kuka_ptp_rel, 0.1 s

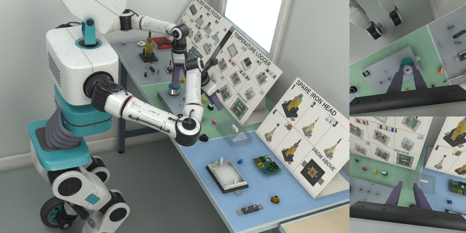R joints 75 50 -62 115 -121 90 54, 552 -216 133, 56 3 -83, 5 -100 0, 39. L joints 91 18 -82 82 -90 98 -138, 500 57 90, 0 0 -100, 38 93 0, 30. Torso joints 275. Base. Camera -410 -1479 1172, 42 70 -58, 88 -46 9

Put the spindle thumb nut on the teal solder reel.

L: PTP_REL {A1 -0.01, A2 -0.03, A3 0.00, A4 -0.16, A5 -0.08, A6 -0.11, A7 -3.04}
L: GRIP(45.0)
